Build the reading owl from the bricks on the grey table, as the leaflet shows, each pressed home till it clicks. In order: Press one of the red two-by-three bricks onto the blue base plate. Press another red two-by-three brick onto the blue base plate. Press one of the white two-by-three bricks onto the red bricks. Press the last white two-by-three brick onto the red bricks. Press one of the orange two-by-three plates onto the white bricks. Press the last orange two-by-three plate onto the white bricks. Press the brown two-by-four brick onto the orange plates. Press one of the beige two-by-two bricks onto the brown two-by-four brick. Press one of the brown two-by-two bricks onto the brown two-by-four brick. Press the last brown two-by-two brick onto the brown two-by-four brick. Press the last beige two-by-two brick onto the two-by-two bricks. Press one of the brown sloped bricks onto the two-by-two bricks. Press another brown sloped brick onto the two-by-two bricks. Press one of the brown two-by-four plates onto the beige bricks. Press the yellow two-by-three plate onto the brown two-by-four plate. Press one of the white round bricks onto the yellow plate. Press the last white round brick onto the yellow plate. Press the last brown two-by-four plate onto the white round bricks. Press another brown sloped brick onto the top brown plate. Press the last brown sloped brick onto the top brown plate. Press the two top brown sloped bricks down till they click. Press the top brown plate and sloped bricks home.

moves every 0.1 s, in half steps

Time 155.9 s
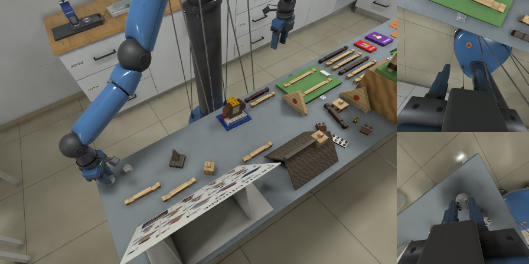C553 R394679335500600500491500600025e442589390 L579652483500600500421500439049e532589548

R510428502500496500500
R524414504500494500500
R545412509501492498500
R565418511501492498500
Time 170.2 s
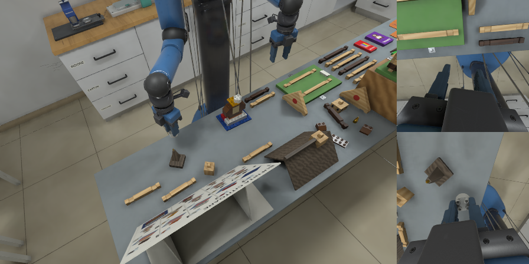C553 R460661373499600500425500566025e464610453 L573652457500600500403500474049e555589534

R588474546500522498500
R588474546500522498500
R588474546500522498500
R588474546500522498500
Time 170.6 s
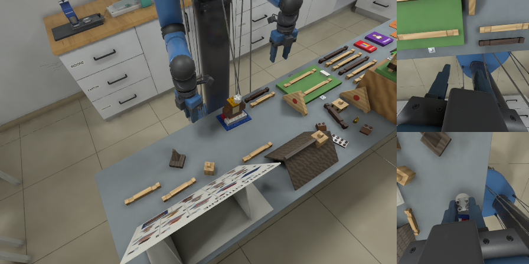C553 R479655384500600500437500577025e462610461 L573652457500600500403500474049e555589534

R588474548500520498500
R588474548500518498500
R588474546502518498500
R589476544502516498500
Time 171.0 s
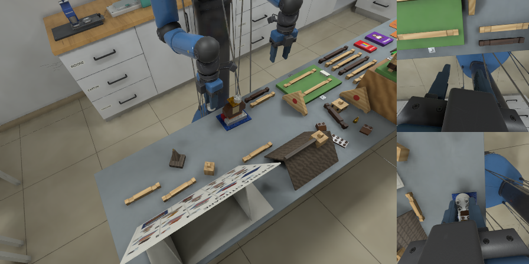C553 R498649394500600500449500586025e458610460 L573652457500600500403500474049e555589534

R583482540500512500500
R572488538500510500500
R553500528
R530514515502502498500
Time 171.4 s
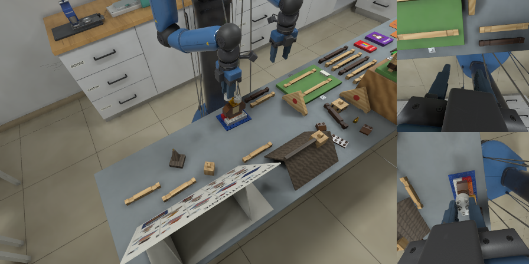C553 R513647401499600499455500589025e459610455 L573652457500600500403500474049e555589534

R513516507
hold
R502502500
hold
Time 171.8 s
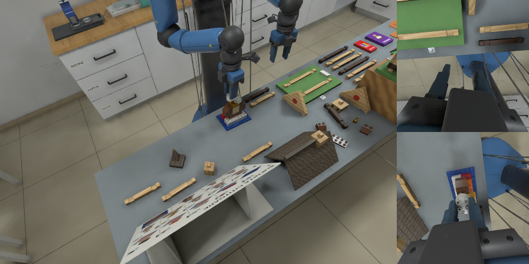C553 R515649403500600500455500589025e459610455 L573652457500600500403500474049e555589534

R500500500
R500504500
R500512500
R500520500498500500500
R502526500
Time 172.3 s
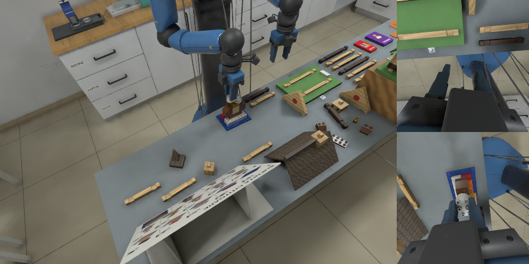C553 R515652403500600500455500589025e458610456 L573652457500600500403500474049e555589534

R502524502
R502514500
R502506500
R502504500
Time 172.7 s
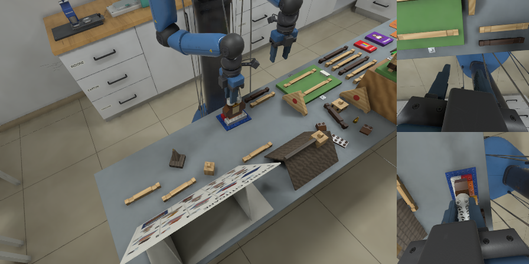C553 R516655403500600500455500589025e458610456 L573652457500600500403500474049e555589534

R500504500
R500506500
R500510500
R500518500
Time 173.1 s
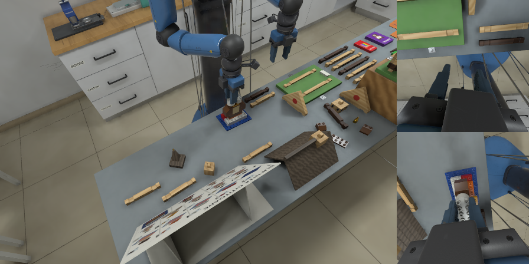C553 R516656403500600499455501589025e457610456 L573652457500600500403500474049e555589534

R500522500
R500526500
R500530500
hold
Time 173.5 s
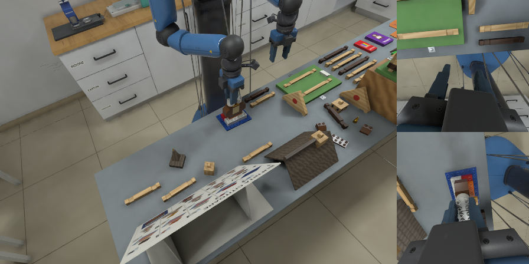C553 R516657403500600499455501589025e458610456 L573652457500600500403500474049e555589534

R498522500
R498508500
R500502500
R500500500
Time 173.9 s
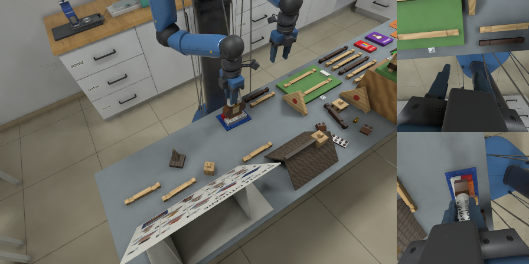C553 R516657403500600499455501589025e457610456 L574652457500600500403500474049e555589534

hold
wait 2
R500500500500500500510
R500500500500500500509
hold
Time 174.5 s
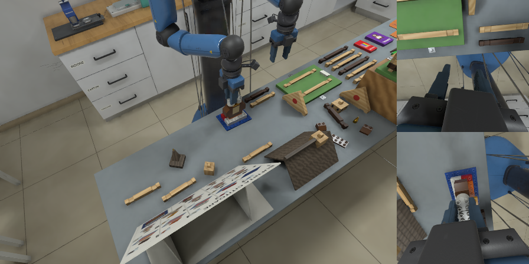C553 R516657403500600499455500589025e457610456 L573652457500600500403500474049e555589534

hold
hold
hold
R496492501 L506502491500500500488
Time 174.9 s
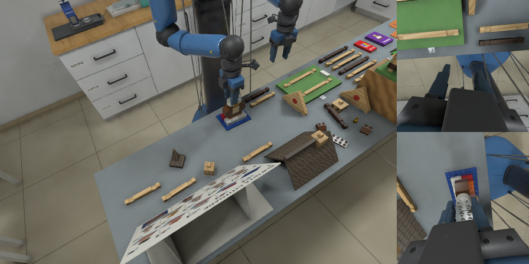C553 R516657403500600499455500589033e457610456 L573652457500600500403500474049e555589534

R489476506500498500500 L520506476500498500500
R477472513500488500500 L536510457500494500500
R462482523500476500500 L550516437500490500500
R453490527502468500500 L561518425500488500500
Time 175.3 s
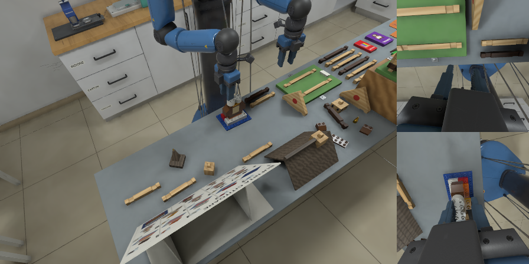C553 R512652405500600499450501586034e454609460 L579654450500600500404500471037e550597521

R456496525502466500500 L566518422500486500500
R460498524500466500500 L564520420500486498500
R464500523500464500500 L563520417500484498500
R465500521500464502500 L557518416500482500500
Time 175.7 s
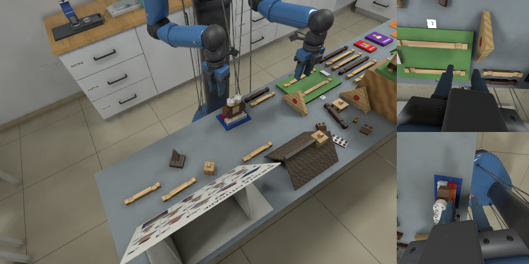C553 R502651411501600500426500568034e447607468 L595659429500600500408500460037e557607499

R465500519500466502500 L553518413500482500500
R467500520500466500500 L548520410500482500500
R467502520500464500500 L543520407500482500500
R467502520500464500500 L537518406500482498500
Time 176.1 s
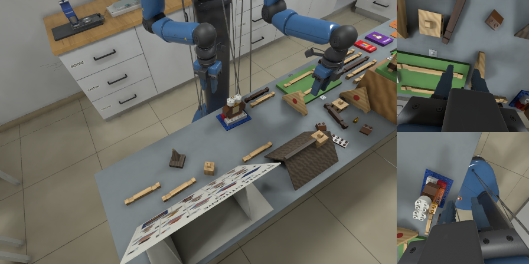C553 R495651415500600500412500548034e442604476 L605663412499600500414500449037e568610479

R467502520500466500500 L533518405498482498500
R467500520500466500500 L527518403498482500500
R467500520500466500500 L523518401498484500500
R467502520500466500500 L521520402498486500500
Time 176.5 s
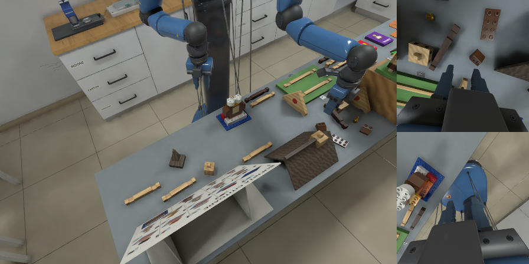C553 R487652420500600500402501520034e439600484 L612668388500600500423500436037e577608459

R465500519500464502500 L521522402500486500500
R463500521500464502500 L519524412500490500500
R460502524500466500500 L516526428498492500500
R460502524500468500500 L509528451
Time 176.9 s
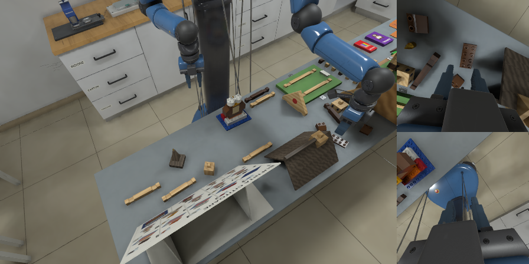C553 R479652425500600500400500493034e439595495 L617674368500600501429500430037e585601440

R462500523500472500500 L505528478
R467500520500478500500 L501522496
R474500515500486502500 L500512502
R483500511500492502500 L500502500
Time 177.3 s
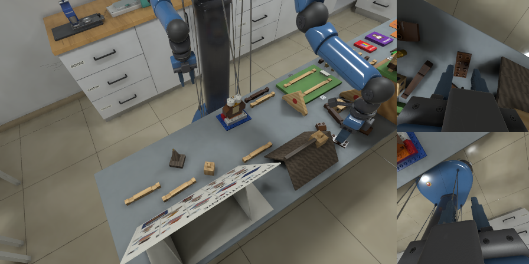C553 R471652429500600500403500476034e446590505 L617678365500600500429500429037e587598436

R493500505500496500500 L500500500
hold
hold
hold
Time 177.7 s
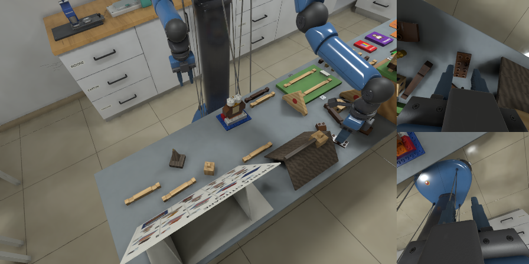C553 R470652430500600500403500474034e447589506 L617678365500600500429500430037e587598436

L500510502500498500492
L501522504
L501528504
L500526500
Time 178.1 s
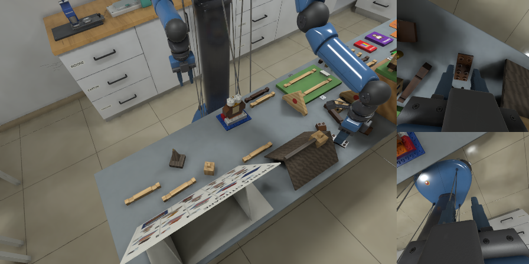C553 R471652430500600500403500475034e447589506 L617683366500600500430500429030e587598435

L500518500
L500510500
hold
hold
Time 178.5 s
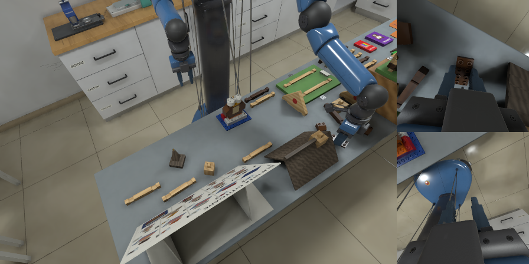C553 R471652429500600500403500475034e447589506 L617685366500600500430500429029e588597434

L500500500500500500470
hold
hold
hold
hold
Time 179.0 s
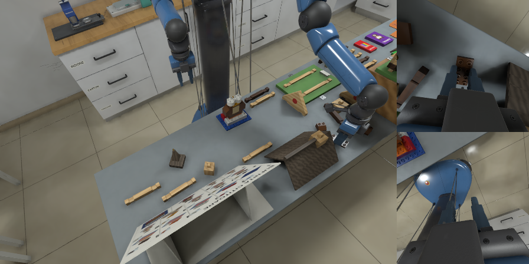C553 R471652430500600500403500475034e447589506 L617685366500600500430500429025e588597434

hold
L498496502
L498478502500498500500
L495454503500496500500
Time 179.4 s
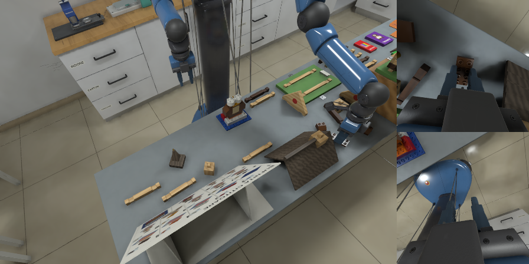C553 R471652429500600500403500475034e447589506 L617682366500600500430500428024e587598435

L481430512500488500500
L464416525500480500500
L444424541502474500500
L427438552502470500500
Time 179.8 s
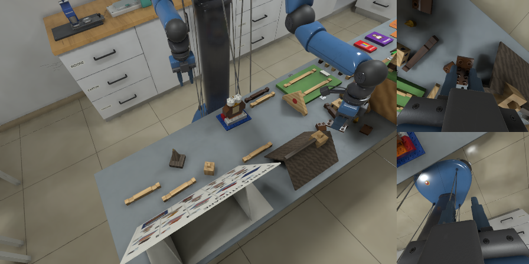C553 R471652430500600500403500475034e447589506 L608665373500600500443500418024e581604446

L420456557502468500500
L416470560502464500500
L412478559500462500500
L411482554500462502500
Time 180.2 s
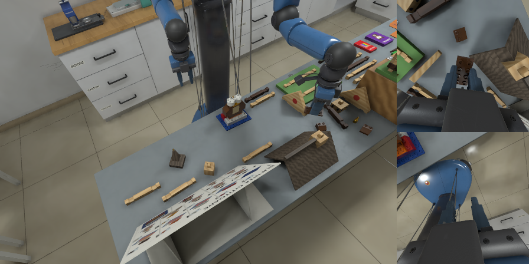C553 R471652430500600500403500475034e447589506 L589659385501600500467500406024e572609461

L411484551502462502500
L410484546502462500500
L408484539500462500500
L407484535500462502500
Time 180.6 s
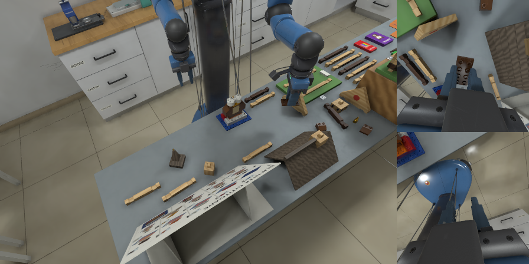C553 R470652430500600500403500475034e447589506 L569655395501600500495500400024e569610473

L403484532500462502500
L398482529502462502500
L393482522502462502500
L392484518500464500500
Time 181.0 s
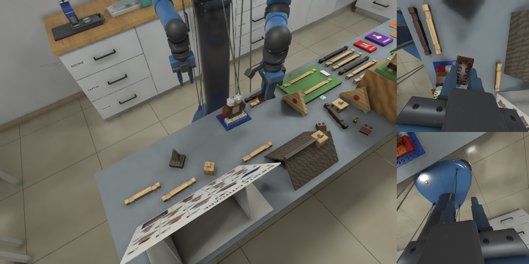C553 R471652430500600500403500475034e447589506 L546651401500600500524500403024e568610476

L392484516500468500500
L395486514500472502500
L405492514500478502500
R500500500 L420498511500484502500
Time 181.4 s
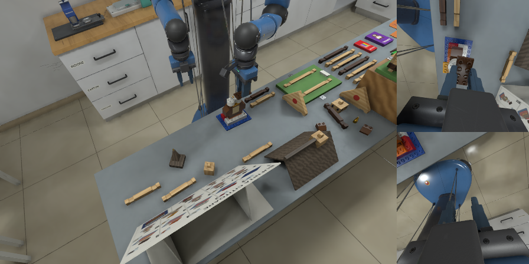C553 R470652430500600500403500475034e447589506 L525649404501600500542499409024e565610471

L447510507
L473518502502496502500
L490514500
L498506500500500500500
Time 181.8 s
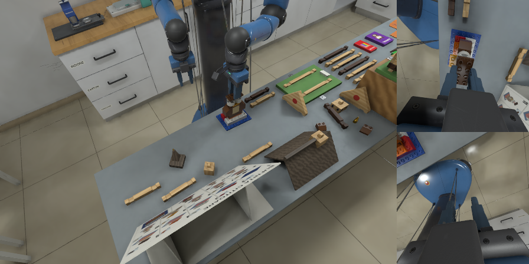C553 R470652429500600500403500475034e447589506 L519651404500600500545500410024e563610469

hold
hold
L500506502
L499512504
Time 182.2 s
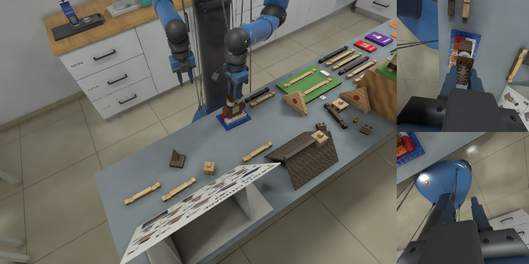C553 R470652430500600500403500475034e447589506 L519652405500600500544500410024e563610469

L500512502
L500510500
L500508500
L500508500
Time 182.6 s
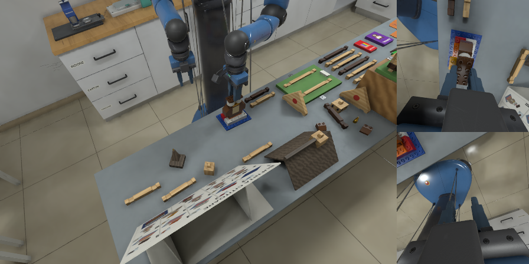C553 R471652430500600500403500475034e447589506 L519654405500600500544500410024e563610470

L500514500
L500522500
L500528500500500500500
L500530500
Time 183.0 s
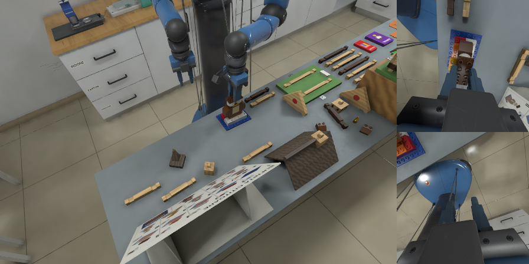C553 R471652430500600500403500475034e447589506 L519655405500600499544500410024e563610470

L500528500
L500526500
L500514500
L500502500
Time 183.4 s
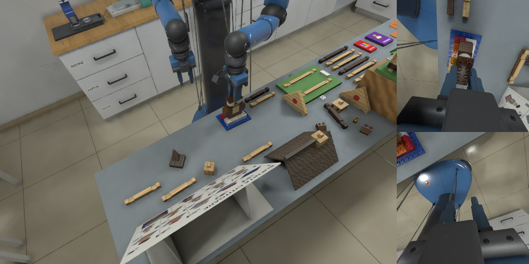C553 R471652430500600500403500475034e447589506 L519655405500600499544499410024e564610470

L500500500
hold
hold
L500500502500500500510
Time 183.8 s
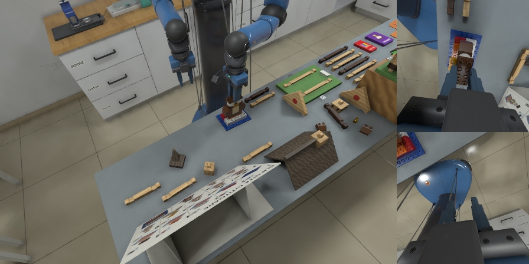C553 R470652430500600500403500475034e447589506 L519655405500600499544500410024e564610470

L500500502500500500509
L500500500
hold
hold
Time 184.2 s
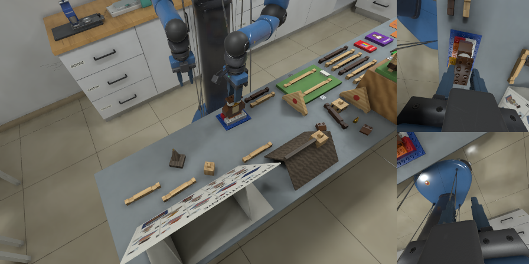C553 R470652429500600500403500475034e447589506 L519655405500600500544500410033e564610470

hold
L500496500
L504478501
L513460499
L544460497500498500500
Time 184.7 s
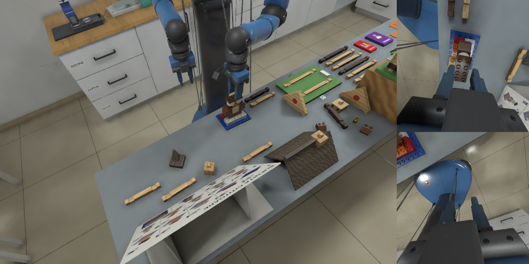C553 R470652430500600500403500475034e447589506 L521650405500600499544500410033e564610470

L574468498500496500510
L595486498500494500500
L603506498500494500500
L605516496500492500500
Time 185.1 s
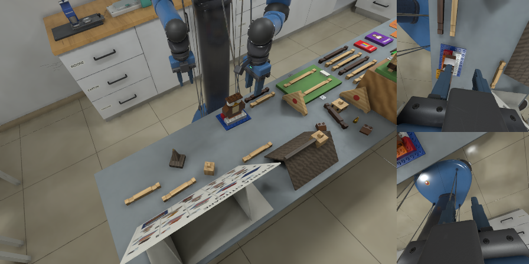C553 R471652430500600500403500475034e448589506 L540647404499600499548500412043e568610476

L603520496500492498500
L602524493500492498500
L602526493500492498500
L603526489500490498500
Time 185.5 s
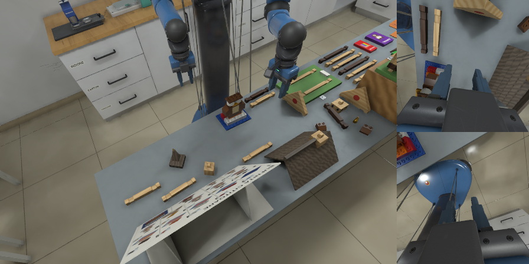C553 R470652430500600500403500475034e448589506 L562652403499600500553500415043e569610481

L603524485500490498500
L602524481500492498500
L601524479500490498500
L599524476498490498500
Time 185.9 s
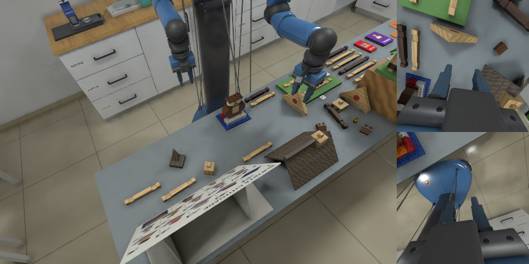C553 R471652430500600500403500475034e448589506 L585657399499600500560501420043e569610476

L600526472498490498500
L599524468500490498500
L597524466500492498500
L596524461500492498500
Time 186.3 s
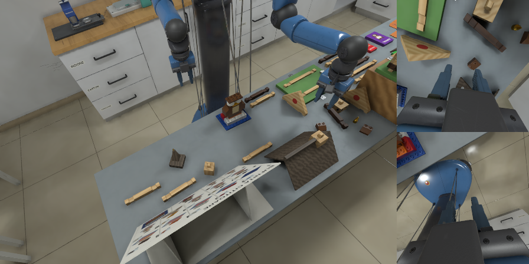C553 R470652430500600500403500475034e448589506 L607662393499600500565500424043e574609465

L597524459500492500500
L595524457498492500500
L593524457498492498500
L591524458500494498500
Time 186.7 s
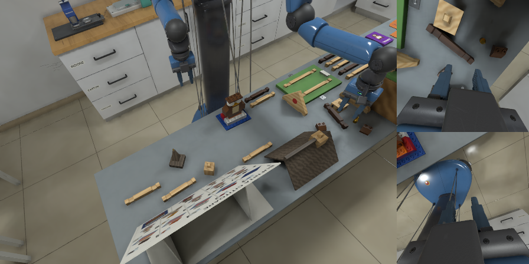C553 R471652429500600500403500475034e448589506 L628668384499600500570500429043e585605451

L588526460500494498500
L577528463
L562530470498498500500
L534530483498498500500
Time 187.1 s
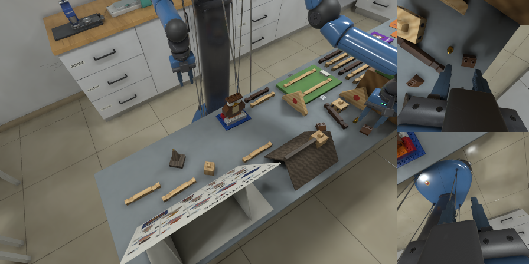C553 R471652429500600500403500475034e448589506 L645675376499600500572501431043e598596438

L511526494
L502516498
hold
hold
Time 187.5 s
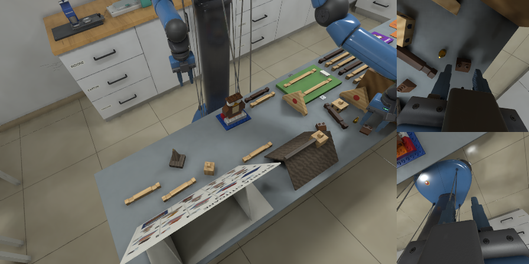C553 R470652430500600500403500475034e447589506 L646678376500600500572500431043e601594436

hold
hold
hold
L500510500
L500520502500498498500
